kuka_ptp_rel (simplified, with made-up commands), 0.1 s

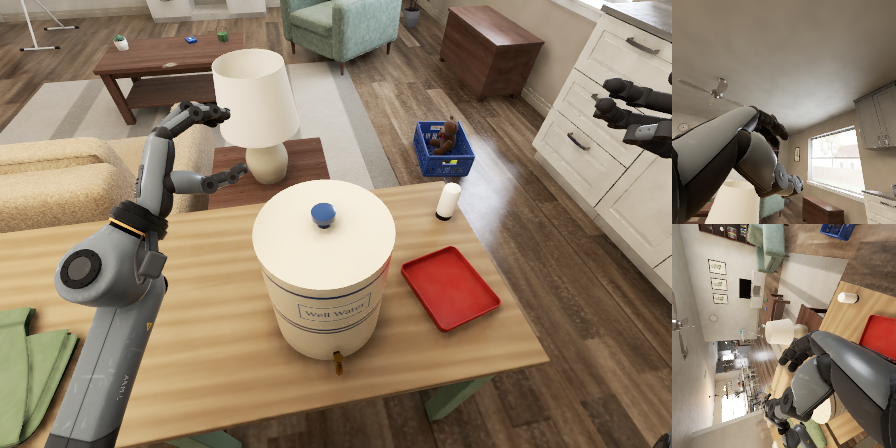R joints 14 31 40 112 -80 92 -87, 450 -275 528, 12 96 26, 78 8 -62, 54, tips 17 11 124, 27 82 125, 6 82 125, -13 40 67. L joints -17 17 2 129 -70 16 133, 495 179 414, 71 -68 -17, -50 -32 -81, 58, tips 17 -10 124, 27 -84 125, 6 -84 125, -16 -83 121. Torso joints 647. Camera 128 4 679, 65 4 -76, 7 -100 0

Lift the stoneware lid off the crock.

R: PTP_REL {A1 -1.63, A2 2.56, A3 -0.58, A4 3.53, A5 -0.02, A6 1.70, A7 9.83}
R: GRIP(51.5)
R: SET_thumb({thumb_x 0.5, thumb_y 4.8, thumb_z 0.0})
R: SET_index({index_x 0.1, index_y -2.6, index_z 0.0})
R: SET_middle({middle_x 0.0, middle_y -1.8, middle_z 0.0})
R: SET_ring({ring_x 0.4, ring_y 0.2, ring_z -1.0})
L: PTP_REL {A1 1.70, A2 4.71, A3 0.50, A4 -0.38, A5 -1.84, A6 3.17, A7 0.53}
L: GRIP(50.3)
L: SET_thumb({thumb_x 0.0, thumb_y 1.0, thumb_z 0.5})
